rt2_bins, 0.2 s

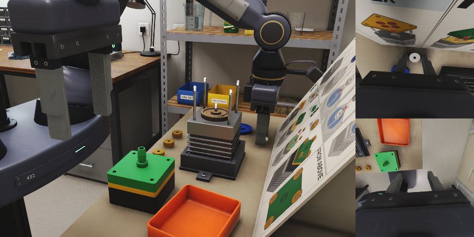R 450 -190 176, 0 0 -100, 11 -99 0, 65. L 571 213 13, 0 0 -100, 10 -100 0, 37. Camera 691 -430 301, -42 83 -37, 89 46 0

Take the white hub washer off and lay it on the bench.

0 128 128 128 128 128 128 105 128 128 128 128 128 128 163
